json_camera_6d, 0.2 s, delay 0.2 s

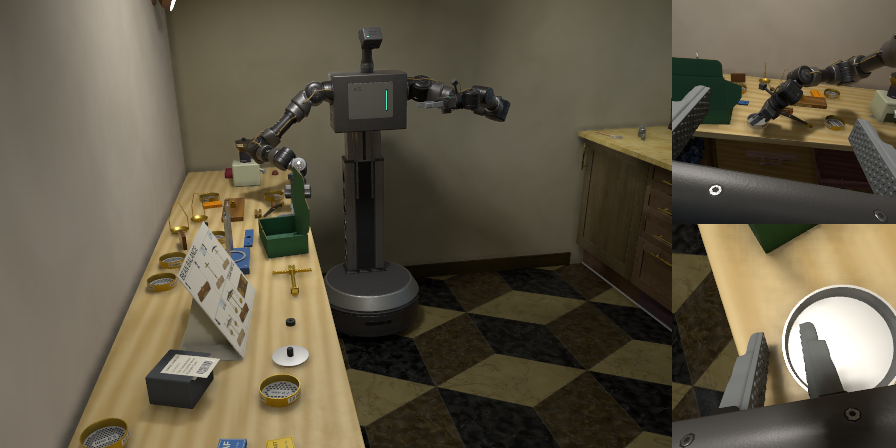R -164 -48 2431, -1 94 -34, -100 1 6, 26. L 375 -503 2444, -98 15 -10, -13 -22 97, 110. Base. Camera 1637, -3 -94 -35
{"right": {"position": [-0.164, -0.048, 2.431], "rotation": [-0.058, -0.341, -0.938, -0.998, 0.007, 0.059], "gripper": 0.026}, "left": {"position": [0.375, -0.503, 2.444], "rotation": [-0.119, -0.965, -0.234, -0.132, -0.218, 0.967], "gripper": 0.110}, "base": [0.000, 0.000, 0.000]}

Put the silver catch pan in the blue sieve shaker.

{"right": {"position": [-0.163, -0.030, 2.438], "rotation": [-0.058, -0.345, -0.937, -0.998, 0.009, 0.059], "gripper": 0.026}, "left": {"position": [0.375, -0.503, 2.444], "rotation": [-0.119, -0.965, -0.233, -0.132, -0.217, 0.967], "gripper": 0.110}, "base": [0.000, 0.000, 0.000]}
